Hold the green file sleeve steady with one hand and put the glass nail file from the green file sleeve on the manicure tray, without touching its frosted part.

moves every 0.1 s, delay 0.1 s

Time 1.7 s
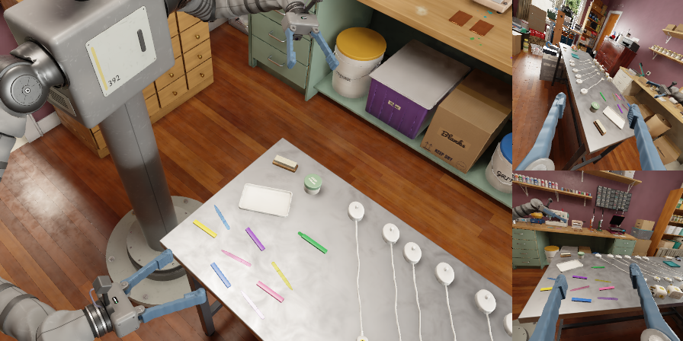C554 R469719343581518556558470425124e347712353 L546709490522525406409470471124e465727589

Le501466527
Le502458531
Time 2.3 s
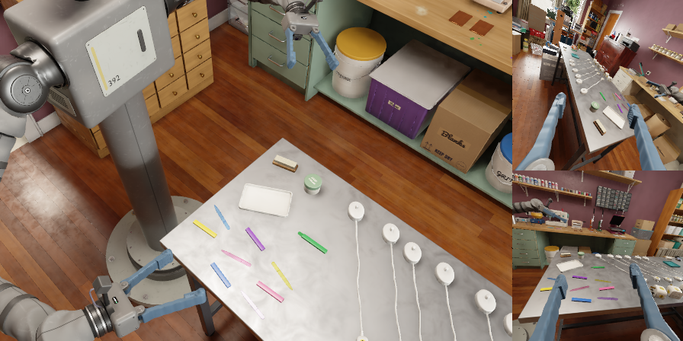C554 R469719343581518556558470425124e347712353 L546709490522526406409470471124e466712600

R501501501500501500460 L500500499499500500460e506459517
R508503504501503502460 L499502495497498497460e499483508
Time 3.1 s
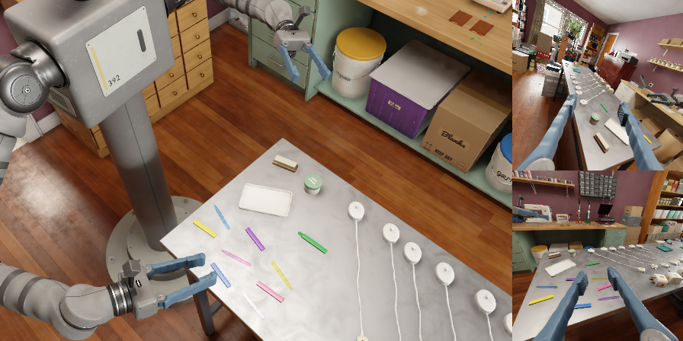C554 R481725349587527542547480414034e347714354 L543713482534507406409477465084e461712601

R544516521505521513500 L482521449485487490460e463567443
R544516522505521512500e528501492 L480525444488487492460e468558441
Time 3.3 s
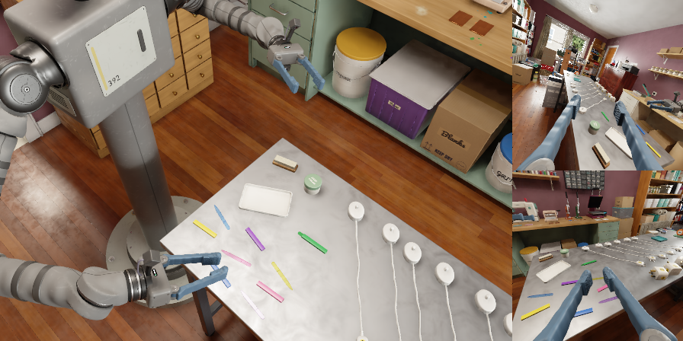C554 R488727352589533533539486409022e349713353 L541716475540496409410479461055e455723594

R543515522504521512500e536509496 L480526441492487495478e478547447
R540513519504519511500 L481524444497490498500e515519478
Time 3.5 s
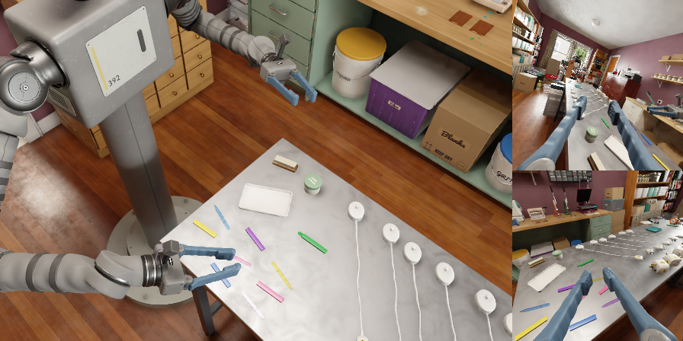C554 R495730355589538525530491405022e353713351 L538720466547488412412480456044e450733585

R535511516503517510500 L482521451501492501500e556492506
R532510513503515509500 L484520458504494503500e578479518
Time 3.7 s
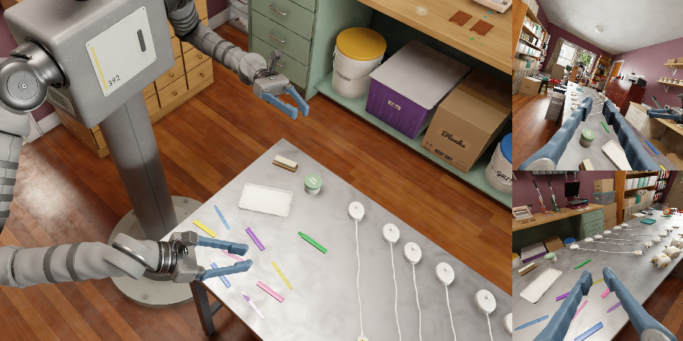C554 R501733358589543517521494402022e359715351 L535723457552485416415480451022e448740577

R532512515503516509500 L485522462509496507500e592472514
R536514517504517511500 L486524464514498510500e591474501
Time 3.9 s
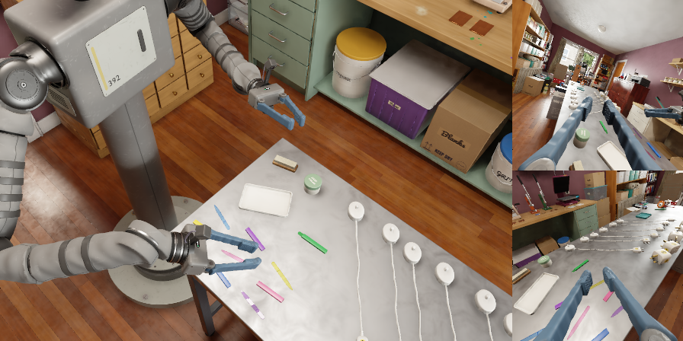C554 R506734360588547511514497401022e365718352 L532726450555487417417479448022e458737580

R535514517503517510500 L489524469517499511500e580478493
R531512514503515509500 L490522476517501511500
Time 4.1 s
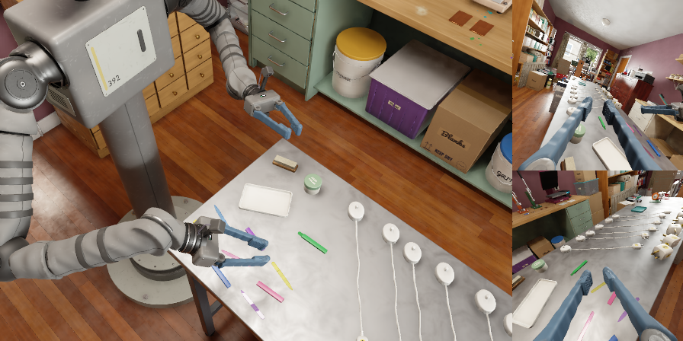C554 R511737363585552504505500400022e372722353 L530728444556494417419478446022e472734580

R526509513502513508500e543503506 L492518481515501509500
R524507513502511507500e539472484 L492514484513502508500
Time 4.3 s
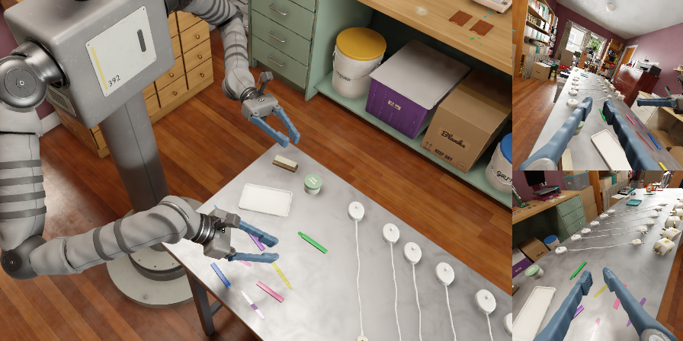C554 R516739365583556499497501400022e381724355 L529732441556505418420479444022e483731578

R524507514502510507500e540440465 L494512484512502508500
R521508511502510507500e541416457 L494510485511502508500
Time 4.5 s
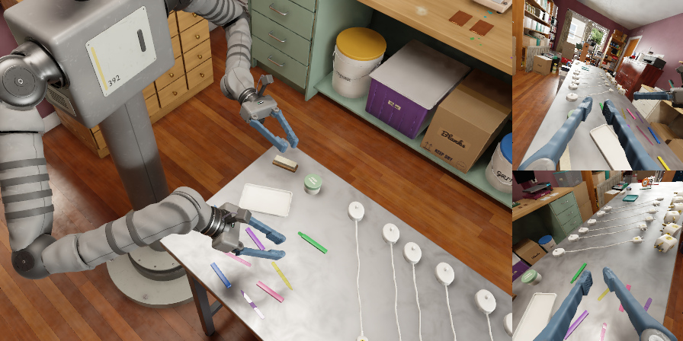C554 R521740369580559494490502400022e390719352 L527734438555514418420480443022e490730575

R518510507502510507500e543411464 L494509485510502507500
R515511504503510507500e543422477 L494509486510502507500
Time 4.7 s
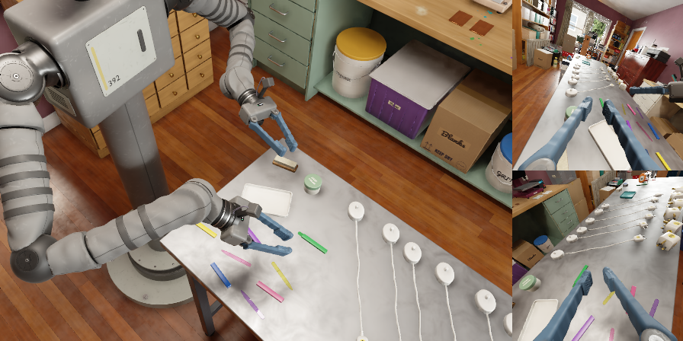C554 R524741370578561491486503401022e393712349 L527736436554520418421480443022e492730573

R518511504503511508500e547442493 L493510484512502507500
R526513510504514510500e557464509 L492513479515502509500
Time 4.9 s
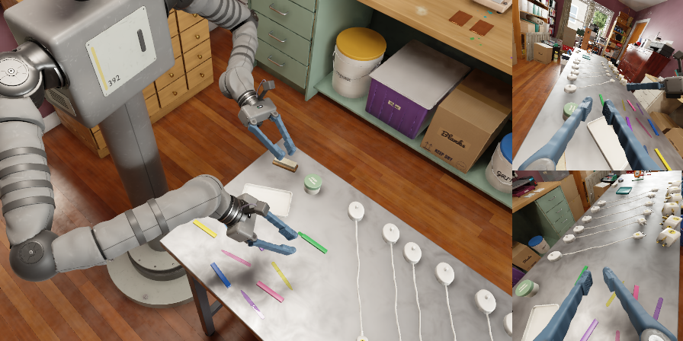C554 R527742371576564488481504402022e400699344 L526737434553526419421480442022e495730570

R534515515504517512500 L488517471519502510500
R539517520504519513500e575484534 L485522463521501510500
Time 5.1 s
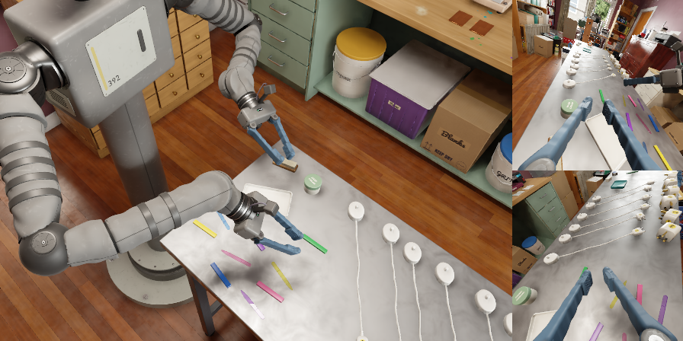C554 R531744372572568484474505404022e408692344 L525739431551534421421481441022e499731566

R540519521504520514500e576479541 L482525455521499508500
R538521520504520514500e575474546 L482528448518495503500
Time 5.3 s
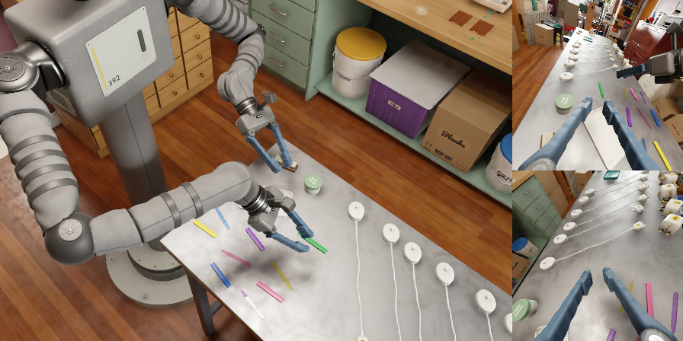C554 R537747375565573479464505407022e419690348 L523742425549545425422484439022e502734557

R534524517504520514500e568474550 L486530446515492499500
R527527511504519513500e557480549 L495530450511489496500
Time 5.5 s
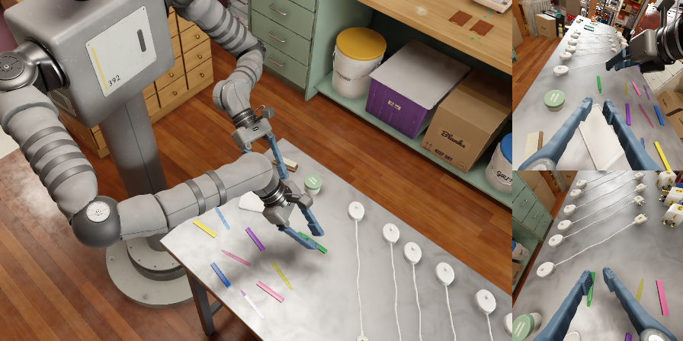C554 R543751378556579474454504411022e431686355 L520747417550553431424488436022e501740543

R519528505504517511500e545489544 L504528458508487495500
R512526500503514508500 L511523469505488494500
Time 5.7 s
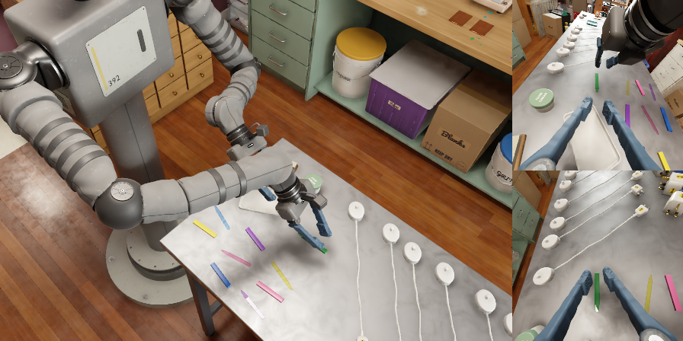C554 R547755380547583470444502417022e441683362 L519752409555556438428494431022e497745529

R507521498502511506500 L512517480503491495500
L510511490
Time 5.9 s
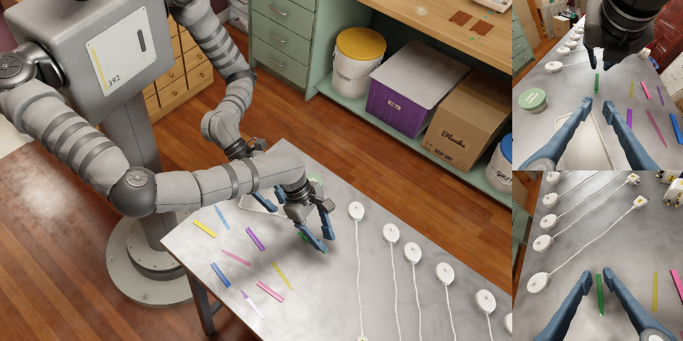C554 R549759380541585469438501421022e447682368 L521755404561556443432498426022e493747520

L506505496500497498500
R500502500
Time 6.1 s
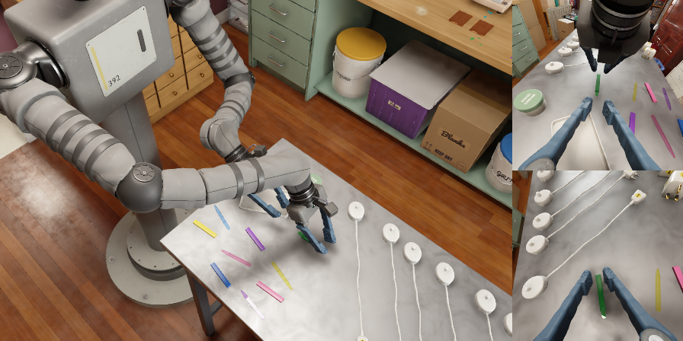C554 R550761379538586468435500424022e449683372 L522757402563555445434500425022e492748517

hold
hold
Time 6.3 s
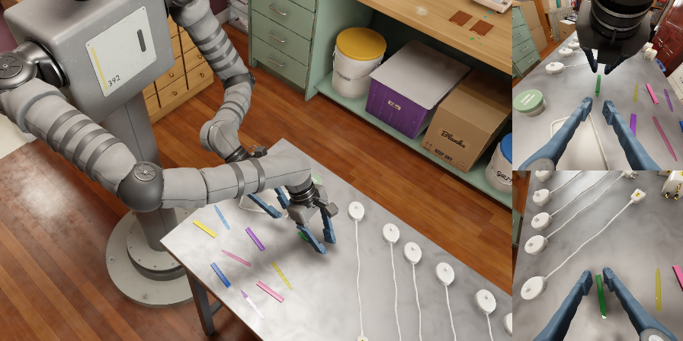C554 R550762379538587467435500424022e449683372 L523757402564554446435500424022e492748516

hold
R500506500
R501512500
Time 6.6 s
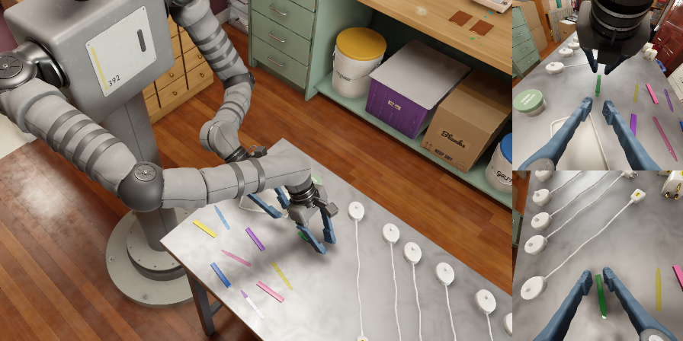C554 R550762379538587467435500424022e449683372 L523757402564554446435500424022e492748516

R501516500
R501515500
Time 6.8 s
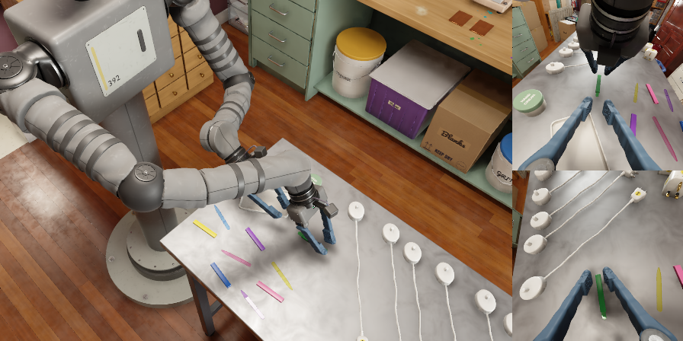C554 R550763379538587467435500424022e449684373 L523757402564554446435500424022e492748516

R500513500500499500500
R500510500
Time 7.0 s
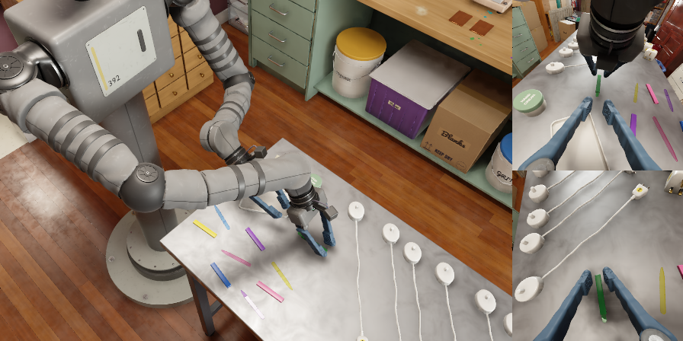C554 R550766379538587467435500424022e450686374 L523757402564554446435500424022e492748516

R500507500
R500505500
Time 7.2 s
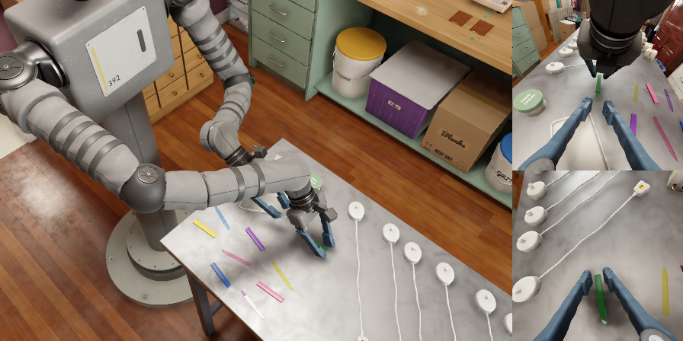C554 R550767379538587468435500424022e450687374 L523757402564554446435500424022e492748516

hold
R500503500500500500490
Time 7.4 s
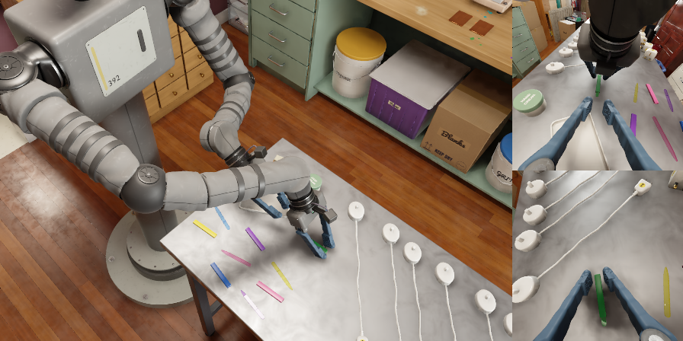C554 R550768379538587468435500424022e450687374 L523757402564554446435500424022e492748516

R500503500500500500490
R500503500500500500490
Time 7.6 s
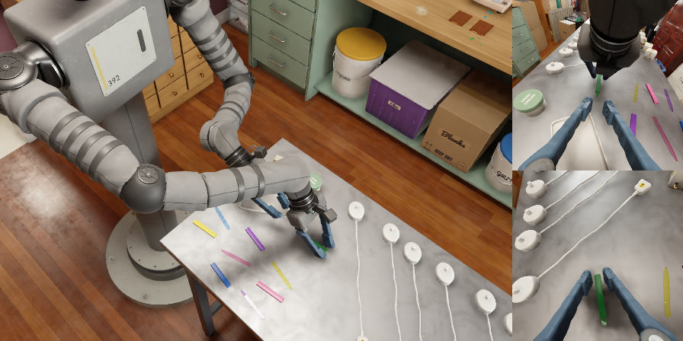C554 R550768379538586468435500424022e450687374 L523757402564554446435500424022e492748516

R500503500500500500493
hold
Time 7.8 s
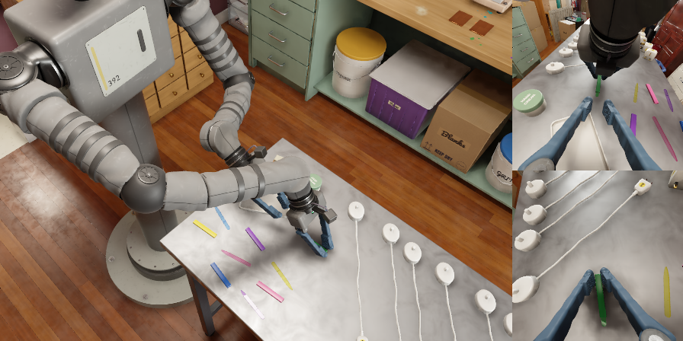C554 R550768379538587468435500424012e450687374 L523757402564554446435500424022e492748516

hold
R500502500500500500497
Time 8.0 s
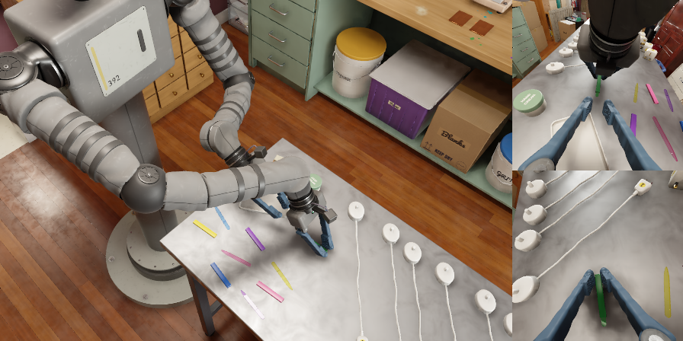C554 R550768379538586467435500424011e450687374 L523757402564554446435500424022e492748517

R500500500
R500497500
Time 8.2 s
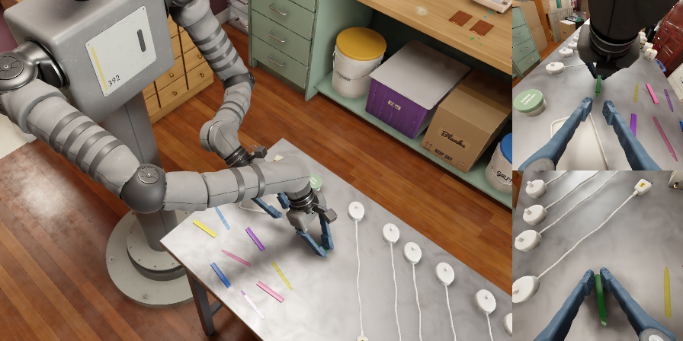C554 R550768379538586467435500424011e450687374 L523757402564554446435500424022e492748517

R500495500503500503500
R500493500505500506500
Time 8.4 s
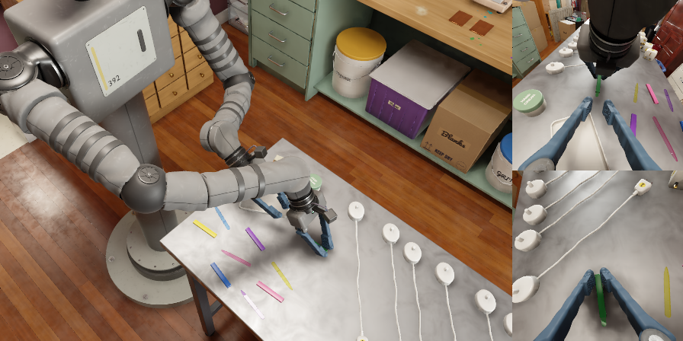C554 R550768379538587468435500424011e450687374 L523757402564554446435500424022e492748516

R501493500506500507500
R500495500506500507500
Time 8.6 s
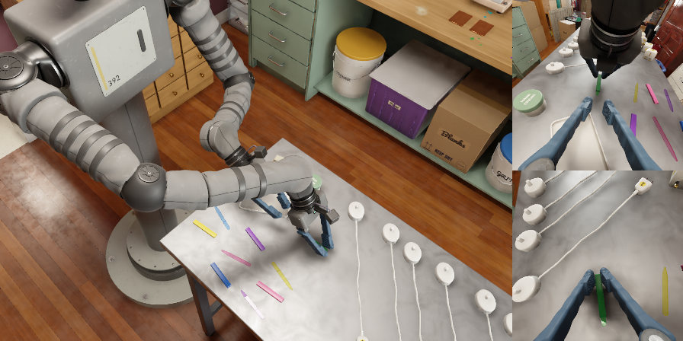C554 R550767379535589470435500424011e450686374 L523757402564554446435500424022e492748516

R500496500505500506500
R500497500504500505500
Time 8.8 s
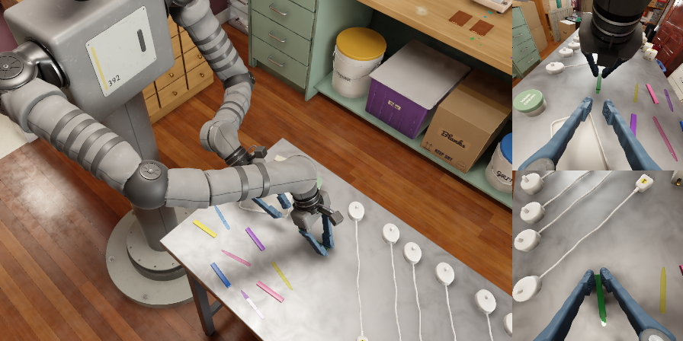C554 R550766379532591473435500424011e451686375 L523757402564554446435500424022e492748516

hold
R500499500
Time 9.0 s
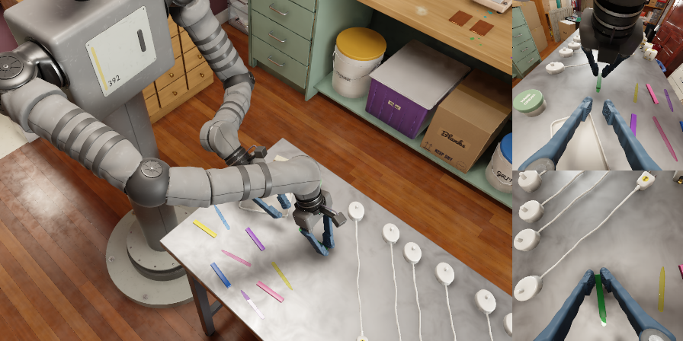C554 R550766379530592475435500424011e452685376 L523757402564554446435500424022e492748516

hold
hold
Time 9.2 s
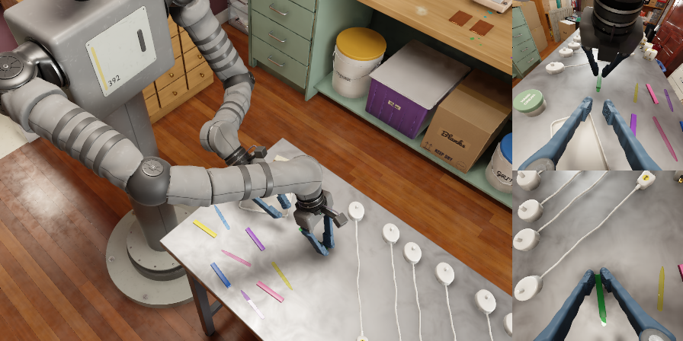C554 R550766379529593475435500424011e452685377 L523757402564554446435500424022e492748516

hold
L509504493
L517507486
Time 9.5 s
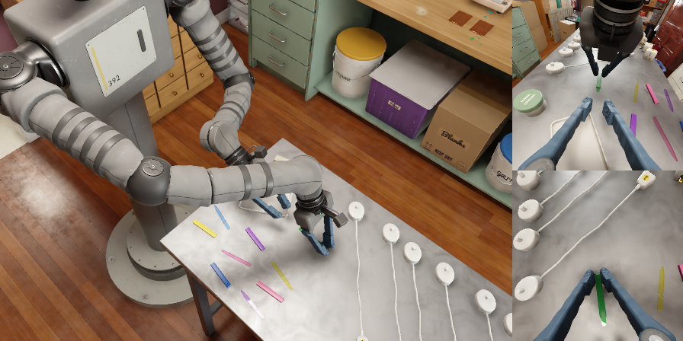C554 R550766379529593475435500424011e452685377 L523757402564554446435500424022e492748516

L525509480500501500500
L527510478
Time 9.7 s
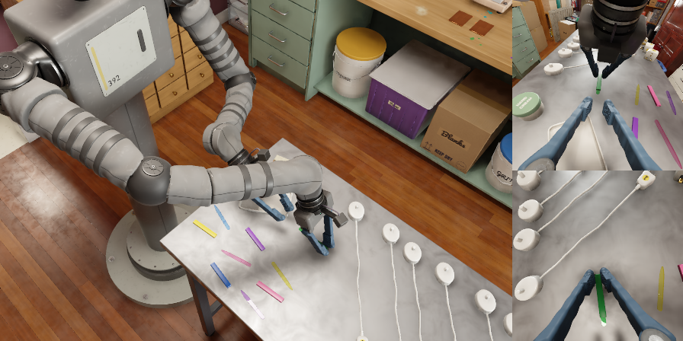C554 R550766379529593475435500424011e452685377 L526759400564554446435500424022e493747515

L526509480
L523508482
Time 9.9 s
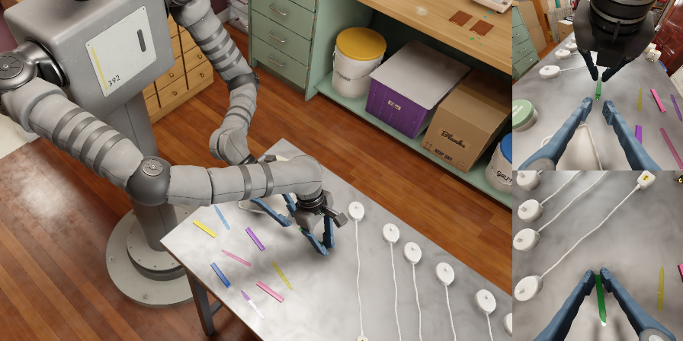C554 R550766379529593475435500424011e452685377 L530760397564554445435501424022e496746513

L518506485
L513504489
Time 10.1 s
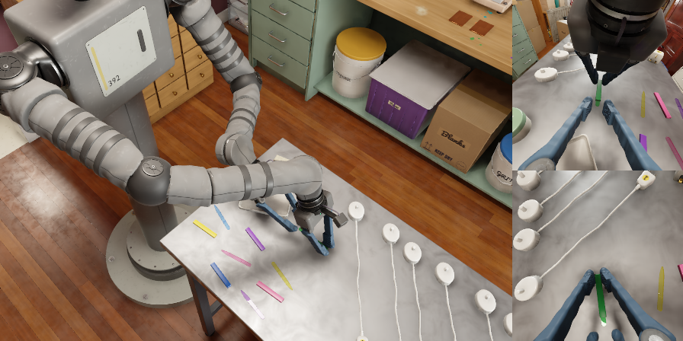C554 R550766379529593475435500424011e452685377 L534761393564554445435500424022e498743510

L508503493
L505502496
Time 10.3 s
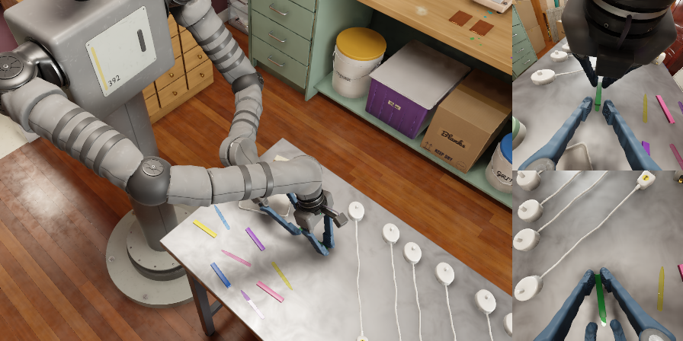C554 R550766379529593475435500424011e452685377 L536762392564554445435500424022e499743509

hold
hold
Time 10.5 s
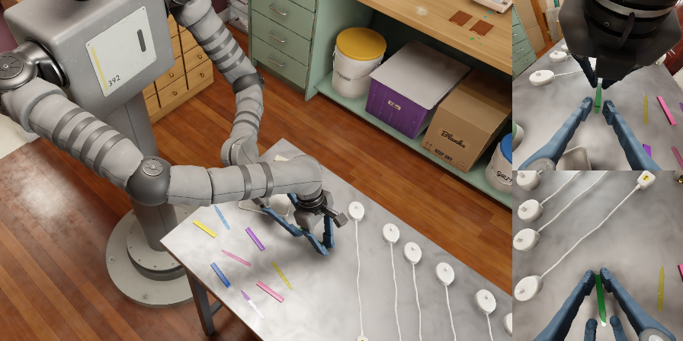C554 R550766379529593475435500424011e452685377 L536762391564554445435500424022e499743509

hold
L500500500500500500485
hold
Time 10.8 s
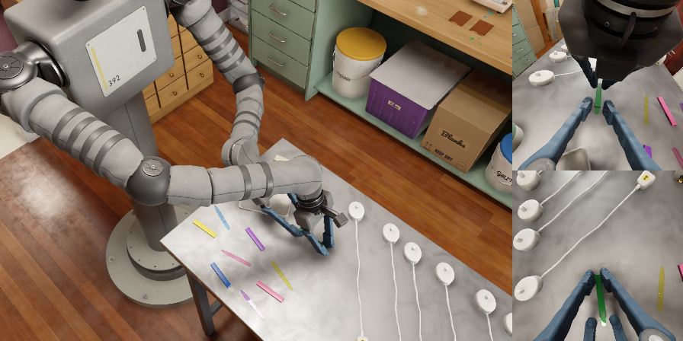C554 R550766379529593475435500424011e452685377 L536762391564554445434500424022e500743509

hold
hold
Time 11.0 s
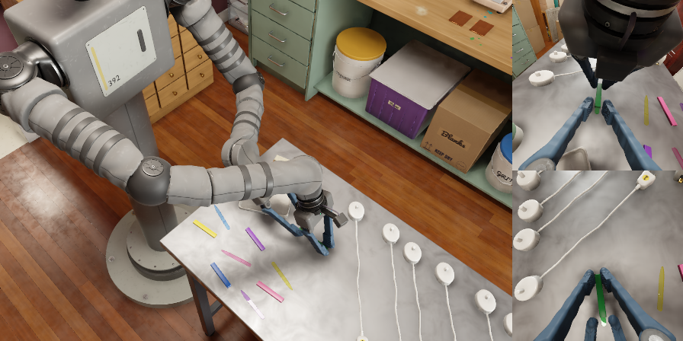C554 R550766379529593475435500424011e452685377 L536762391564554445434500424010e500743509

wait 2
L497499502
L494499505
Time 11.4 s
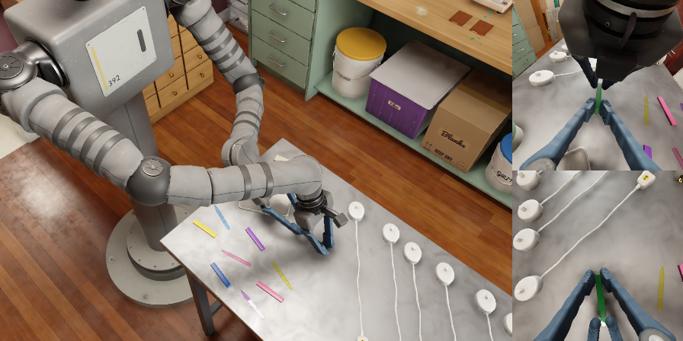C554 R550766379529593475435500424011e452685377 L536762391564554445435500424008e500743509

L488498510
L485497513
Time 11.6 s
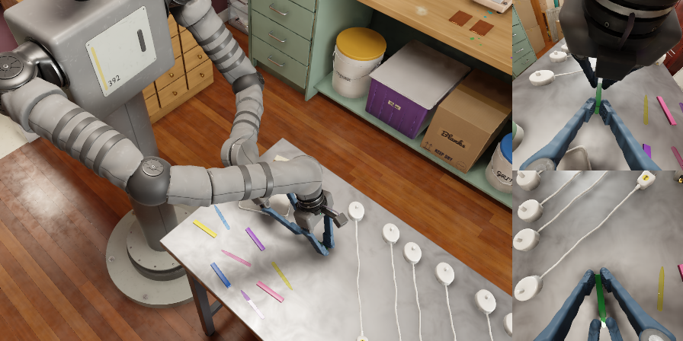C554 R550766379529593475435500424011e452685377 L536762392564554445434500424008e499743509

L481496517
L478496519
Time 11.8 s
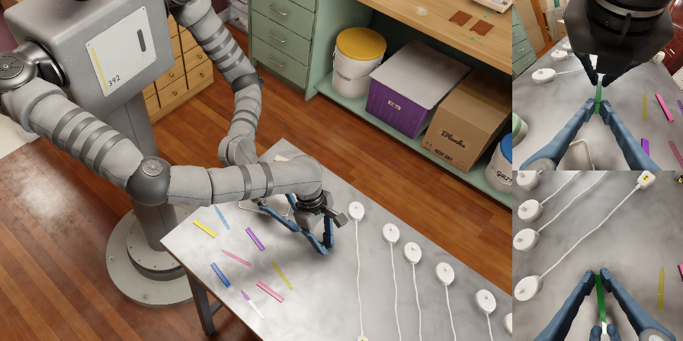C554 R550766379529593475435500424011e452685377 L533762393564554445434500425008e498744511

L476495520
L476496520
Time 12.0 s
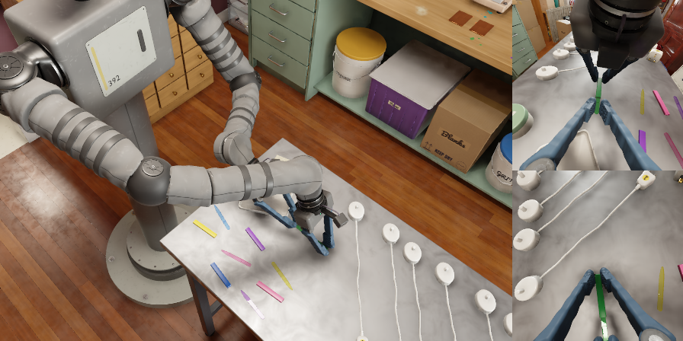C554 R550766379529593475435500424011e452685377 L530761396563554445434500425008e497745513

L478495519
L481496517500500500500
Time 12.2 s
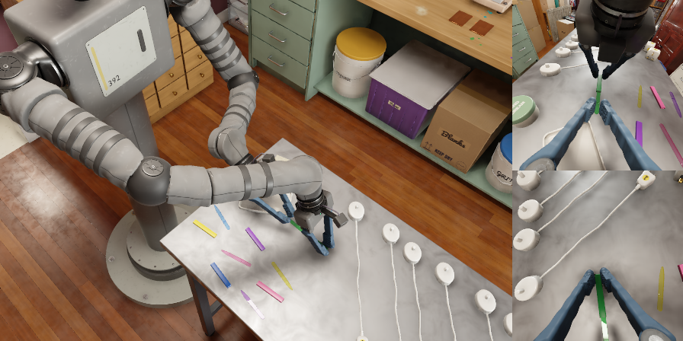C554 R550766379529593475435500424011e452685377 L526760399563554445434500425008e495746516

L485497513
L488498510
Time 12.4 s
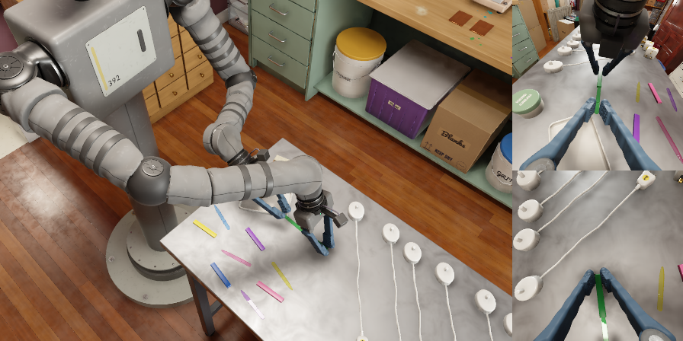C554 R550766379529593475435500424011e452685377 L523760402563554445434500425008e493747518

hold
hold
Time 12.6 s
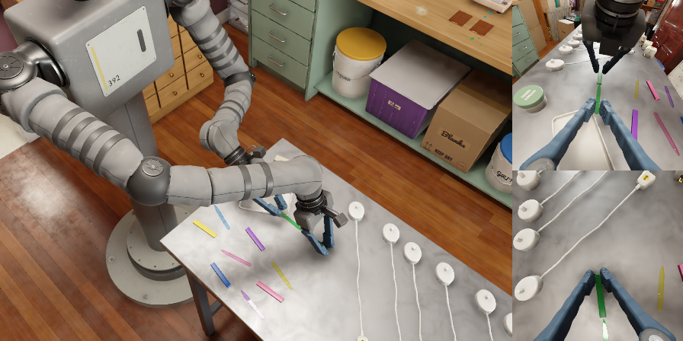C554 R550766379529593475435500424011e452685377 L521759404563554445434500425008e492748519

hold
hold
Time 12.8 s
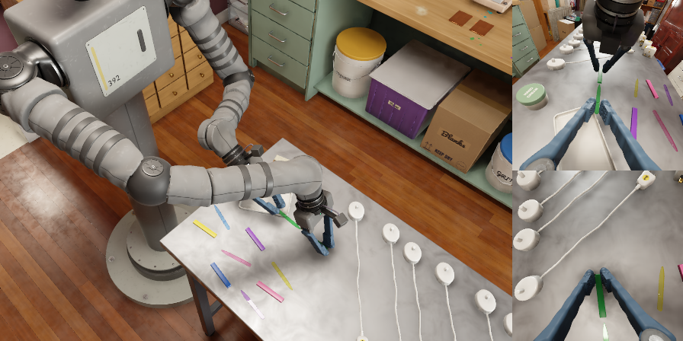C554 R550766379529593475435500424011e452685377 L520759405563554445434500425008e492748520

R500501500498500497500 L495499505500499500500
R500503500495500494500 L490498510500497500500
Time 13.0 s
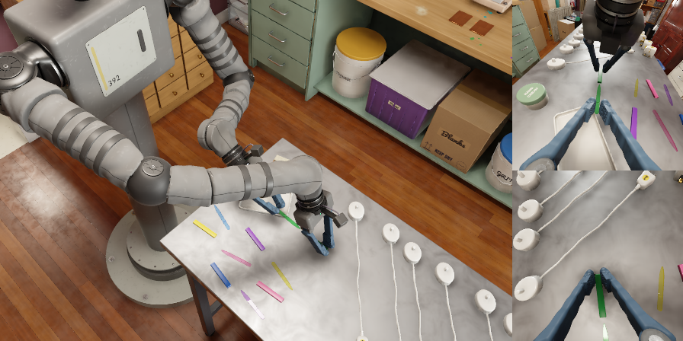C554 R550766379529593475435500424011e452685377 L520759405563554445434500425008e492748520

R500504500494500492500 L482498518499493499500
R500505500494500492500 L476499525499490498500
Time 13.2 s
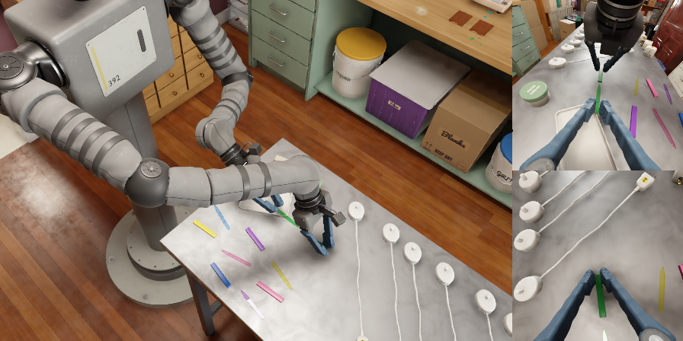C554 R550766379533590472435500424011e451685375 L518759407565554446436500423008e489750521

R500504501495500494500 L470500531498487497500
R500504500496500496500 L468502535498485497500
